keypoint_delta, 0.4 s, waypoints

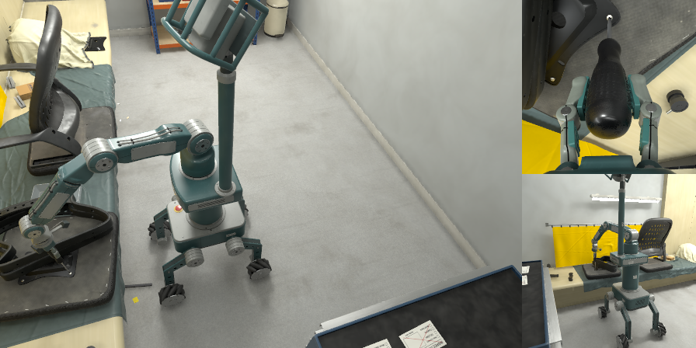R -716 1302 652, 0 100 1, 86 0 -51, 31. Base. Camera 1569, 7 75 65, 100 -9 0

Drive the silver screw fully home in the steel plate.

R501500499524500467474500533 B500500500
